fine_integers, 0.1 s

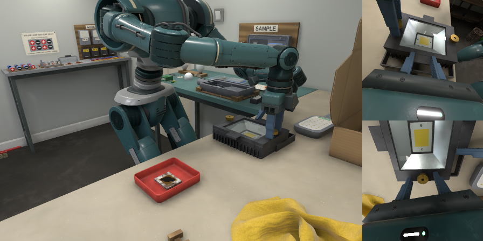R 536 -100 65, 0 -1 -100, 5 100 -1, 54. L 476 2 51, -19 -80 -57, -97 23 0, 39. Base. Camera 727 -794 375, -56 74 -37, 80 59 -3
53624,-9970,6541,749,31407,-148,5365,47575,188,5130,14073,-17910,7434,3944,0,0,0

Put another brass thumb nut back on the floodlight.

53637,-10010,6515,-7178,30557,-148,1446,47530,107,5023,14116,-17865,7461,0,3,0,0
